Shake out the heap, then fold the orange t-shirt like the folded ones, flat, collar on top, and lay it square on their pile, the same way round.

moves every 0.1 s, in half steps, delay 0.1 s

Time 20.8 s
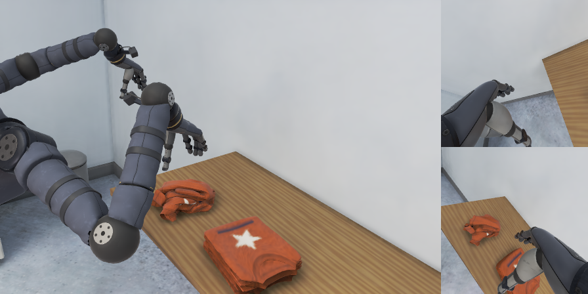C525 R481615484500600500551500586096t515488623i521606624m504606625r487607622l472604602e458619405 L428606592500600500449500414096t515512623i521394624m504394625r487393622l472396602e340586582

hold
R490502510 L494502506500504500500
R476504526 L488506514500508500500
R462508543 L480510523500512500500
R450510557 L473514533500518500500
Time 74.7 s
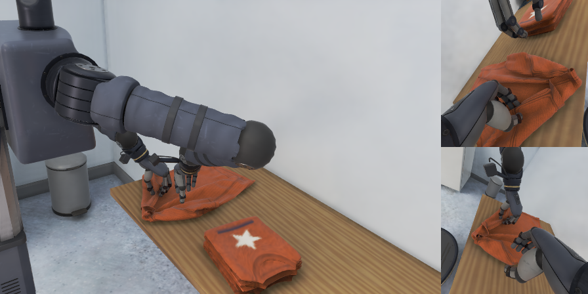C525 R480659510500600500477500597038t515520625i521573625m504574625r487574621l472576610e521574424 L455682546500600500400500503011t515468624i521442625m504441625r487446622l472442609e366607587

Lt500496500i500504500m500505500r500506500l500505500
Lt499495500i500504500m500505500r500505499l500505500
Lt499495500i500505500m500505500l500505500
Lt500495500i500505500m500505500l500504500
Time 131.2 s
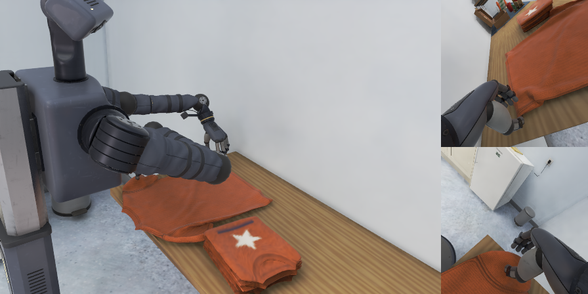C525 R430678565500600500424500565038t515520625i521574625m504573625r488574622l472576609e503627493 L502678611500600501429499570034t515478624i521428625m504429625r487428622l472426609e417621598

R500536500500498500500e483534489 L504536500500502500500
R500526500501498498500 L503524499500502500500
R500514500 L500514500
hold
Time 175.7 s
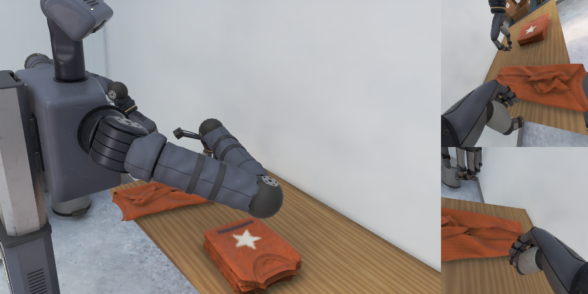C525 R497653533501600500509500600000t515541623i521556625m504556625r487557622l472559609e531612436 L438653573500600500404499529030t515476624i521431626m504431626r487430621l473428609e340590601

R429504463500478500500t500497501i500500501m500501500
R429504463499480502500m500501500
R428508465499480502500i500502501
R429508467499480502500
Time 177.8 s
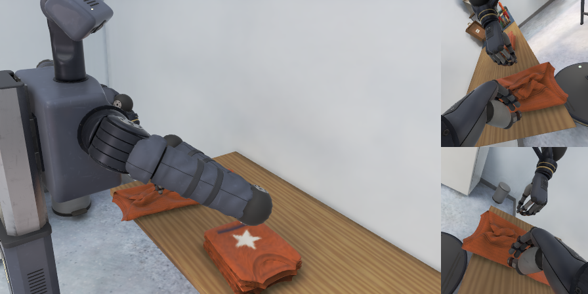C525 R460665523501600500464500593005t515537624i521557626m504557625r487557622l472559609e527623446 L437665560500600501427499568006t515464624i521443625m504443626r487442622l472441609e349597605

R479530504500488500500e495510513 L498530474500530500500
R478532506500490500500e492512514 L498532471500530500500
R479534504500490500500e491514511 L497534476500530500500
R483536502500490500500 L497536480500528500500
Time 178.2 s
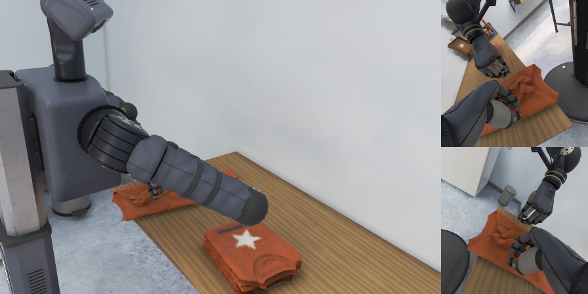C525 R455672525501600500457501590005t515537624i521557626m504557625r487557622l472559609e525626449 L436672555500600500444500583006t515464624i521443625m504443626r487442622l472441609e356601607

R490540501 L500540488500520500500
R498542499500496500500 L500542496500510500500
R499538497 L500538500500504500500
R500528500 L500528500
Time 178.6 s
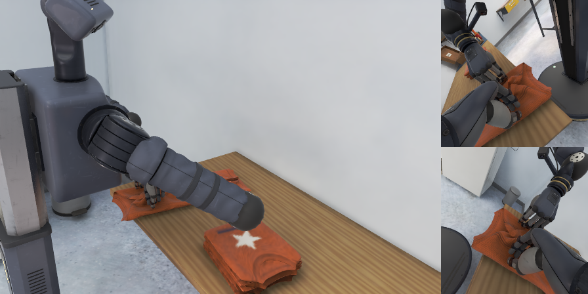C525 R454680525501600500453501588005t515537624i521557626m504557625r487557622l472559609e523630448 L436681553500600500452500588006t515464624i521443625m504443626r487442622l472441609e360606608

R500516500 L500514500
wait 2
Rt500499500
hold
R501500498 L498500503m500500499
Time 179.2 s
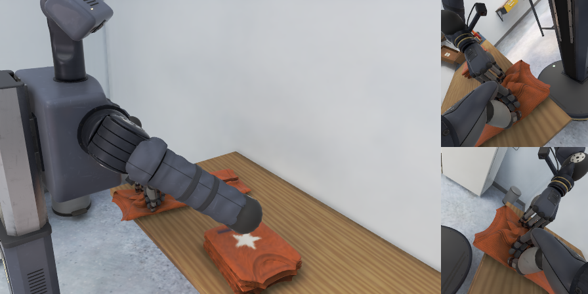C525 R454682525501600500453501589005t515537624i521557625m504557625r487557622l472559609e523631447 L436682553500600501452500588005t515464624i521443625m504443626r487442622l472441609e361606608

R502500497t499499500 L497500505
R504500493 L495500509
R505500491 L494500510
R505500491 L494500510
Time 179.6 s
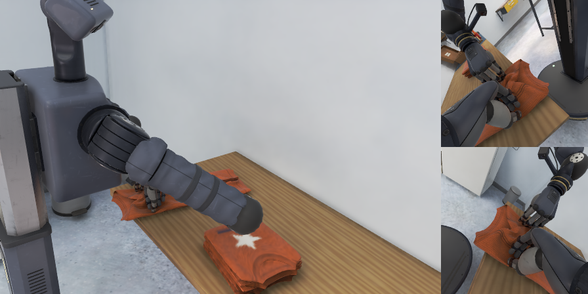C525 R455682523501600500454501589005t515537624i521557626m504557625r487557622l472559609e523630446 L435682555500600500452500588005t515464624i521443625m504443625r487442622l472441609e359606607

R502500492 L494500510m500500501
R504500493 L496500511
R504500493 L494500510
R504500493 L495500509
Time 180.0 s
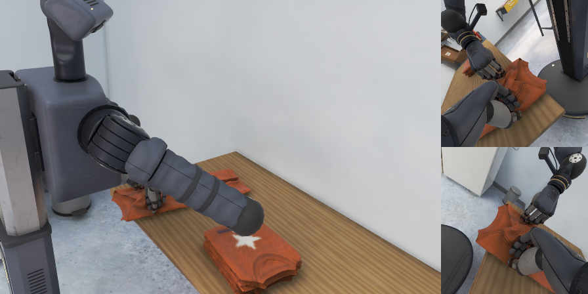C525 R456682522501600500454501589006t515536624i521557626m504557625r487557622l472559609e523630444 L434682557500600500452500588006t515464624i521443625m504443626r487442622l472441609e358605607

R503500495 L496500507
hold
Lm500500499
Rt501500500
hold
R500496500t500496500i500504500m500505500r500505500l500505500 L500498500t500504500i500495500m500496500r500495500l500495500
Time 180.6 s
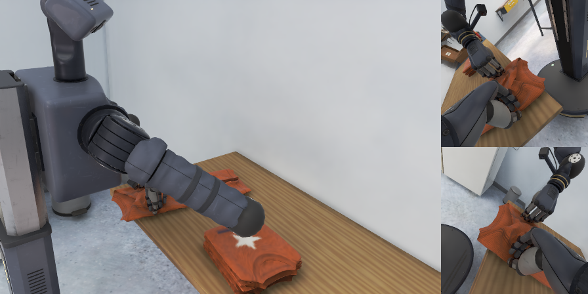C525 R456682521501600500454501589006t515536624i521557626m504557625r487557622l472559609e524629443 L434682558500600500452500588006t515464624i521443625m504443625r487442622l472441609e357604607

R498482499t500487500i500513500m500513500r500511500l501509500 L500484500500498500500t500513500i500485500m500487500r500489500l501490500
R501468498500502500500t500485500i500515500m500516500r500516500l500514500 L500468500500496500500t500516500i500483500r500484500l500486500
R501456498500506500500t500488500i500512500l500512500 L499454502500490500500t500512500i500488500m500488500r500488500l500488500
R504450497500510500500 L500450504500484500500i500496500
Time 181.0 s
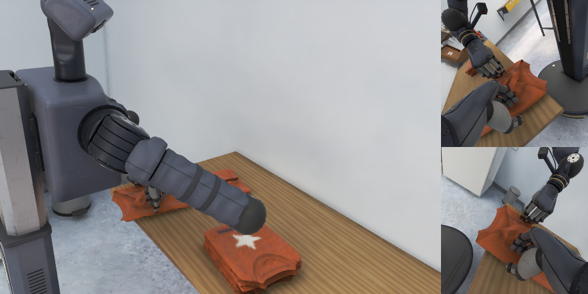C525 R456676521501600500455501589034t515523624i521571626m504572625r487572622l473573609e525627443 L434676559500600500449500586034t515478624i521427625m504430625r487428622l472427609e354602606

R508450498500514500500 L501450507500478500500
R513454498500516500500 L504454509500474500500
R518456501500518500500 L507456513500472500500
R524458502500518500500 L506458517500470500500
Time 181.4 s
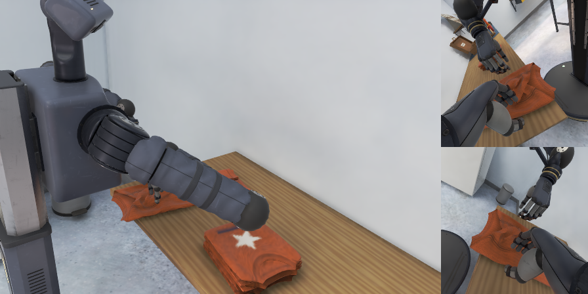C525 R459666521501600500466500594038t515520624i521573626m504574625r487574622l473576609e526625443 L434666561500600501434500575038t515480624i521427625m504427625r487426622l472425609e349597605

R529462502500518500500e515474494 L510460524500470500500
R534464501500518500500 L511464525500470500500
R542466503500518500500 L514468528500470500500
R546470503500518500500 L515470531500470500500
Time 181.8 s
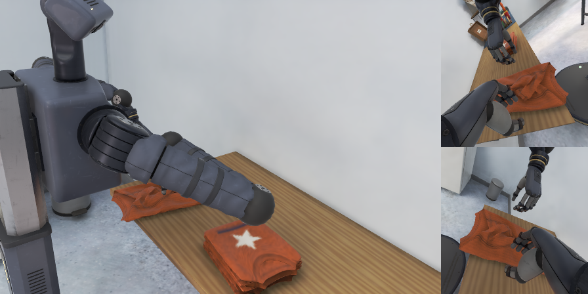C525 R466658521500600500479500598038t515520624i521573626m504574625r487574622l473576609e529619441 L437658566500600500419500558038t515480624i521427625m504427625r487426622l472425609e344593603

R550474505500518500500 L517474535500470500500
R553480504500516500500 L519480536500472500500
R546486503500514500500 L516486532500478500500
R533492502500510500500 L511492525500484500500
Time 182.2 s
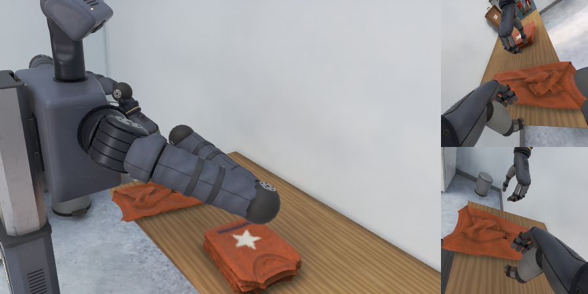C525 R477653522500600500491500600038t515520624i521573626m504574625r487574622l473576609e530614436 L441654573500600500409500541038t515480624i521427625m504427625r487426622l472425609e343592603

R518496501500506500500 L507496513500490500500
R506498501
L500500500
hold
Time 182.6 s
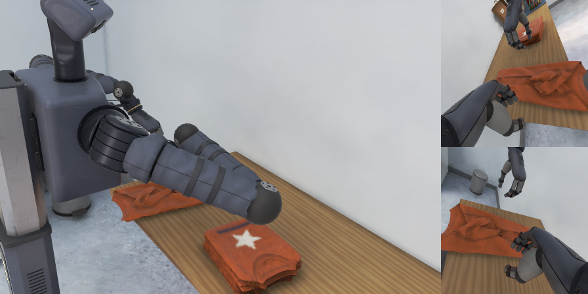C525 R479653522500600500494500600038t515520624i521573626m504574625r487574622l473576609e531614434 L441653575500600500407500537038t515480624i521427625m504427625r487426622l472425609e344592603

R502500501t500502500i500499500r500499500l500499500 L502500501t500498500r500501500l500501500
R514500508500504500500t500501500m500499500 L517500507500498500500t500499500i500501500m500501500
R527500517500508500500 L533500514500496500500
R541502525500512500500 L551502524500494500500
R549502532500514500500 L561502530500492500500e555512524
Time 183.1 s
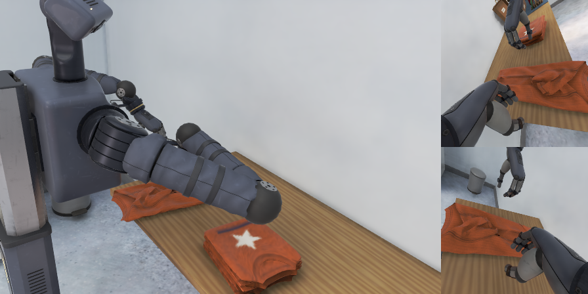C525 R483653525500600500498500600036t515521624i521572625m504573625r487573622l472575609e531613435 L446653577500600500406500535036t515479624i521428625m504427625r487427622l472425609e349594605

R552502534500516500500 L567502528501492498500
R552502534500516500500 L566502525501492498500
R550504533500516500500 L564504524500492500500
R550504534501516498500 L564504524500492500500
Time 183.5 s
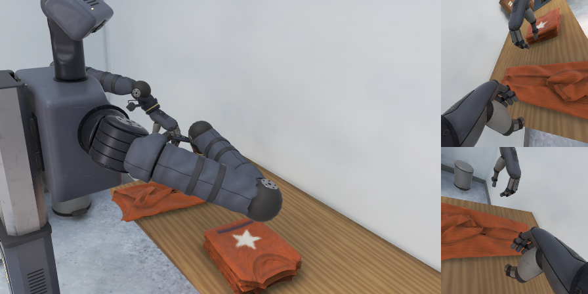C525 R494653532500600500510500600036t515521624i521572625m504573625r487573622l472575609e531613437 L460654583500600500404500529036t515479624i521428625m504428625r487427622l472425609e363597610

R549506536501516498500e504496518 L563504523503492499500
R547506535500516500500 L564504522503492499500
R545506534500516500500 L563506519500492500500
R545506534501516498500 L563506519500492500500
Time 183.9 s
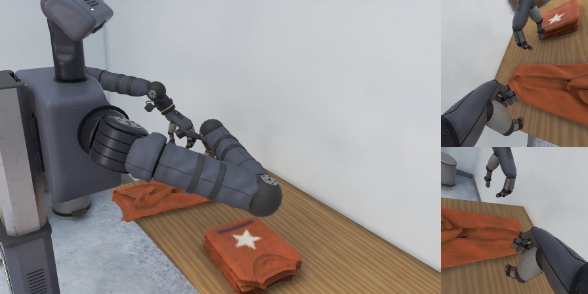C525 R505655539500600499521501598036t515521624i521572625m504573625r487573622l472575609e531613442 L474655588499600500403499524036t515479624i521428625m504428625r487427622l472425609e376601612

R545506534501514498500 L562508516501492498500
R544508536500514500500 L563508514501490498500e557506500
R543510538500516500500 L566510514500492500500e561506497
R544512540500516500500 L568512513502494501500e567508494
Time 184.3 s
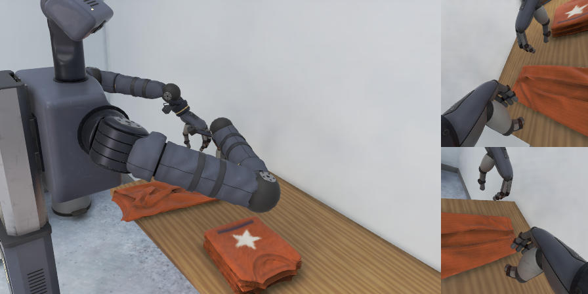C525 R515656547500600499532501595036t515521624i521572625m504573625r487573622l472575609e531614448 L488657592499600500401499517036t515479624i521428625m504428625r487427622l472425609e389603612

R546516544497514501500 L574516511501494503500e575510489
R549520548497512501500 L578520512501494503500
R549524548497512501500 L579524510501494503500
R545528546497514501500 L576530508503494504500
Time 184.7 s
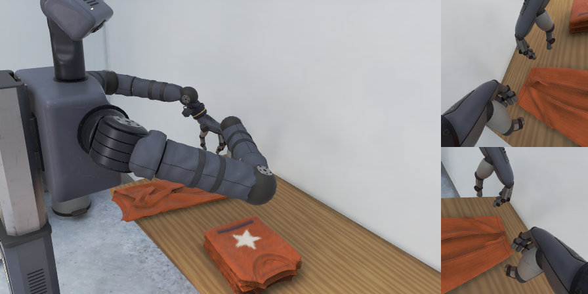C525 R525660557499600497542503591036t515521624i521572625m504573625r487573622l472575609e529615457 L504661594497600500401497513036t515479624i521428625m504428625r487427622l472425609e406605608

R541532541497514501500 L568532506503494504500
R535536536497514501500 L557536504501494503500
R524538527497514501500 L542540503502494501500
R515542518497512501500 L529544502502494501500
